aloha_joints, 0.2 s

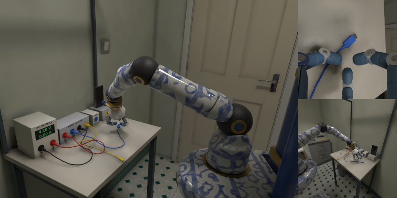R joints -1 61 -45 85 18 29 114, 541 -380 46, 3 -54 -84, -86 -45 26, 21, tips 0 -18 133, 16 9 132, -16 9 133. Torso joints 542. Base. Camera 288 668 564, 8 -94 -33, -99 -11 5
[-0.015, 1.062, -0.788, 1.491, 0.308, 0.509, 1.985, 0.15, 0.000, -0.018, 0.133, 0.016, 0.009, 0.132, -0.016, 0.009, 0.133, 0.542, 0.000, 0.000, 0.000]

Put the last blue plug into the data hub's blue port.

[0.033, 1.121, -0.770, 1.422, 0.316, 0.498, 1.977, 0.15, 0.000, -0.018, 0.133, 0.015, 0.009, 0.132, -0.016, 0.009, 0.133, 0.542, 0.000, 0.000, 0.000]
